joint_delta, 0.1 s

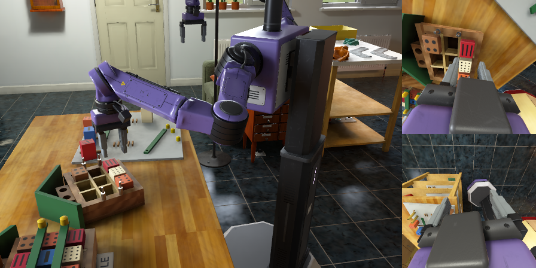R joints 144 36 41 88 100 101 -142, 529 -245 278, 0 0 -100, -62 -79 0, 94. L joints 118 122 76 113 -51 -132 10, 276 583 120, 0 0 -100, -50 -86 0, 46. Torso joints 740. Base. Camera -407 1239 596, 47 -78 -42, -86 -52 0

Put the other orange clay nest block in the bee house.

R500500500499500500499500 L503396456491494559527514 B500500500
